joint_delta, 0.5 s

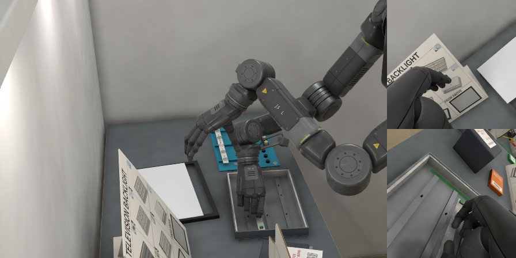R joints 31 12 -40 76 57 -73 -57, 435 -11 802, 0 -2 -100, 3 100 -2, 11, tips 17 29 107, 17 65 108, 7 43 74, -10 40 66, -21 39 59. L joints 58 15 -47 94 25 -97 47, 554 65 1053, 0 0 -100, -100 0 0, 96, tips 15 12 123, 21 -106 124, 4 -106 125, -13 -107 122, -28 -104 102. Torso joints 383. Base. Camera 685 1439 1827, -5 -89 -46, -99 9 -5

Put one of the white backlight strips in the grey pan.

R498502501496501503495501t500500500i500500500m500500500r500500500l500500500 L500500500499500500500500 B500500500
